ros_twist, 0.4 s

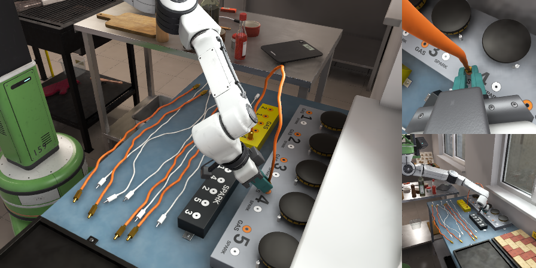R 991 -83 67, 47 40 -79, 65 -76 0, 13. Base. Camera 1153 -726 721, -37 70 -61, 88 48 1

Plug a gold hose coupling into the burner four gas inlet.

twist: {linear: {x: -0.006, y: 0.000, z: -0.031}, angular: {x: 0.01, y: -0.03, z: 0.00}}
gripper: {position: 0.000}
cmd_vel: {linear: {x: 0.000, y: 0.000}, angular: {z: 0.000}}
